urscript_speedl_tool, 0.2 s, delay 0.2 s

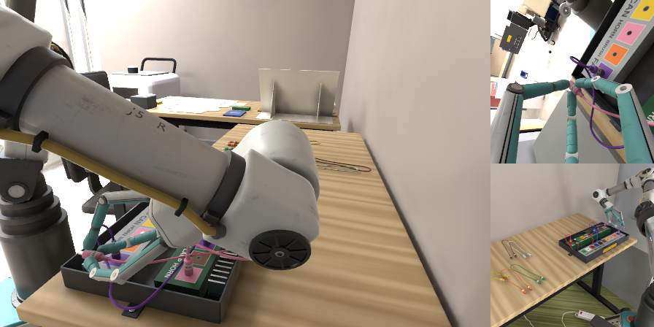R -203 265 336, -82 54 21, 52 84 -14, 11, tips 0 -11 199, 11 5 200, -12 6 200. Base. Camera 346, 1 36 93, 100 -2 0

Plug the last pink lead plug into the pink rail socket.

speedl(in_tool([-0.006, 0.050, 0.032, 0.03, -0.01, -0.07]), a=5)
rq_move(255)
set_thumb([0.000, 0.000, 0.000])
set_index([-0.008, 0.000, -0.004])
set_middle([0.005, -0.002, -0.004])
set_base([0.000, 0.000, 0.00])
